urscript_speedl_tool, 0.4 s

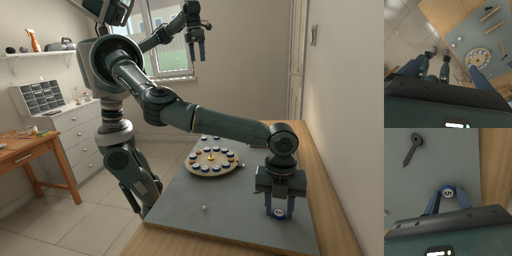R 174 419 417, -1 100 -1, 92 0 -38, 38. L 21 41 1013, 0 100 0, 36 0 -93, 110. Base. Camera 453, -5 36 93, 99 13 0

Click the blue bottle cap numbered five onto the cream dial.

speedl(in_tool([0.000, 0.000, -0.002, -0.01, 0.02, 0.00]), a=5) # right
rq_move(252) # right
speedl(in_tool([0.000, 0.000, 0.000, 0.00, 0.00, 0.00]), a=5) # left
rq_move(0) # left
set_base([0.000, 0.000, 0.000])
